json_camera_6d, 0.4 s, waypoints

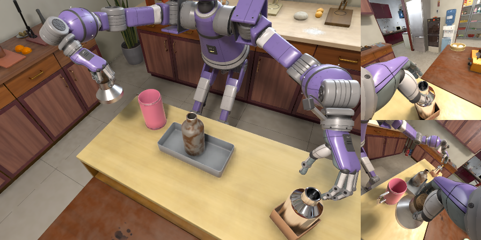R -285 -145 834, 10 67 74, 93 21 -31, 44, tips 15 17 125, 24 76 125, 6 75 125, -10 43 55. L 335 154 550, -32 79 52, -32 -61 72, 60, tips 15 -10 124, 21 -84 125, 4 -84 125, -12 -85 122. Base. Camera 786, -10 -67 -73
{"right": {"position": [-0.285, -0.145, 0.834], "rotation": [0.366, -0.713, 0.598, 0.925, 0.211, -0.315], "gripper": 0.044, "thumb": [0.015, 0.017, 0.125], "index": [0.024, 0.076, 0.125], "middle": [0.006, 0.075, 0.125], "ring": [-0.010, 0.043, 0.055]}, "left": {"position": [0.335, 0.154, 0.550], "rotation": [-0.889, -0.065, -0.453, -0.323, -0.611, 0.723], "gripper": 0.060, "thumb": [0.015, -0.010, 0.124], "index": [0.021, -0.084, 0.125], "middle": [0.004, -0.084, 0.125], "ring": [-0.012, -0.085, 0.122]}, "base": [0.000, 0.000, 0.000]}

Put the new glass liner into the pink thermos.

{"right": {"position": [-0.285, -0.145, 0.833], "rotation": [0.366, -0.713, 0.598, 0.925, 0.211, -0.315], "gripper": 0.029, "thumb": [0.017, 0.037, 0.121], "index": [0.023, 0.064, 0.123], "middle": [0.006, 0.067, 0.123], "ring": [-0.010, 0.043, 0.056]}, "left": {"position": [0.343, 0.160, 0.544], "rotation": [-0.884, -0.048, -0.465, -0.349, -0.594, 0.725], "gripper": 0.060, "thumb": [0.015, -0.009, 0.124], "index": [0.021, -0.084, 0.125], "middle": [0.004, -0.085, 0.126], "ring": [-0.012, -0.085, 0.122]}, "base": [0.000, 0.000, 0.000]}
